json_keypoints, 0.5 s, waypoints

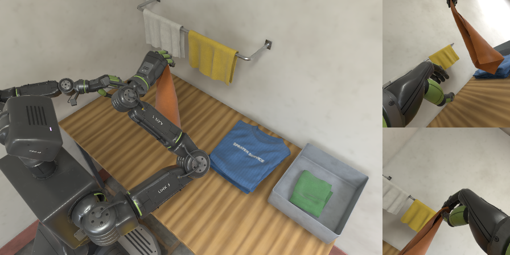R 500 -13 1378, 80 18 -57, 56 12 82, 0, tips 17 44 122, 21 60 125, 4 58 125, -12 54 121, -27 55 109. L 462 265 1104, 56 -45 -69, -55 42 -72, 39, tips 15 -20 124, 21 -74 125, 4 -74 125, -12 -74 122, -28 -76 109. Base. Camera 4 -577 1924, 48 43 -76, 66 -75 0
{"right": {"points": [403.6, -34.1, 1447.2, 494.0, -13.8, 1370.3, 505.2, -11.4, 1386.6], "thumb": [17.0, 44.2, 121.8], "index": [21.5, 59.9, 125.4], "middle": [4.2, 58.2, 124.5], "ring": [-12.3, 54.1, 121.4], "little": [-27.2, 55.5, 109.4]}, "left": {"points": [394.0, 319.0, 1186.9, 445.4, 277.5, 1082.4, 478.0, 252.4, 1125.4], "thumb": [15.3, -19.6, 124.0], "index": [21.0, -74.1, 125.2], "middle": [3.9, -74.0, 125.1], "ring": [-12.2, -74.2, 121.9], "little": [-27.6, -76.4, 109.4]}, "base": [0.0, 0.0, 0.000]}

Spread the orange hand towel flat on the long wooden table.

{"right": {"points": [404.2, -33.8, 1447.5, 494.6, -13.5, 1370.6, 505.8, -11.1, 1387.0], "thumb": [17.6, 55.8, 116.9], "index": [20.4, 49.3, 121.7], "middle": [4.4, 54.2, 122.6], "ring": [-12.3, 54.1, 121.5], "little": [-28.0, 56.4, 109.4]}, "left": {"points": [394.3, 319.1, 1186.9, 445.3, 277.6, 1082.1, 478.0, 252.2, 1125.1], "thumb": [15.4, -19.3, 124.0], "middle": [4.0, -73.5, 125.0], "ring": [-12.2, -73.3, 121.9], "little": [-27.6, -76.3, 109.4]}, "base": [-0.1, -0.1, 0.000]}
